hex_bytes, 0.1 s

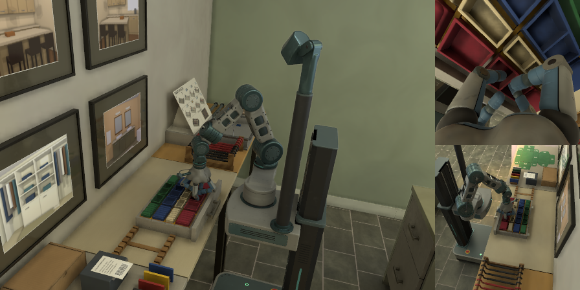R -26 908 1434, 1 100 7, 26 -7 96, 13, tips 0 -16 157, 21 0 125, 0 16 158, -21 0 124. Base. Camera 1749, 3 41 91, 100 -7 0

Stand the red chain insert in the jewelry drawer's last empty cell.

800800800800800800E018007E680F800800800800800800800800800800800800
